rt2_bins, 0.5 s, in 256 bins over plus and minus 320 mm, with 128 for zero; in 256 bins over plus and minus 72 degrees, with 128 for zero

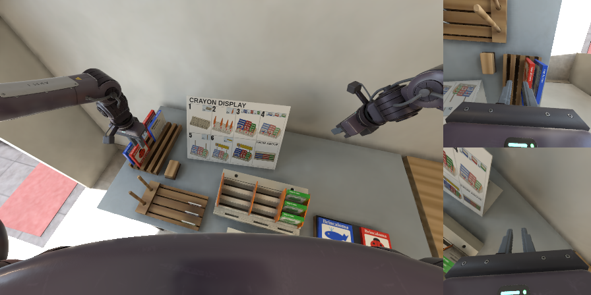R 511 -399 290, 39 0 -92, 52 -82 22, 18. L 529 332 173, 0 0 -100, 28 96 0, 22. Base. Head 0 57. Camera 126 -1 775, 54 0 -84, 0 -100 0

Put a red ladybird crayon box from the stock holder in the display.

0 128 128 128 128 128 128 212 132 138 128 128 128 128 204 128 128 128 128 128
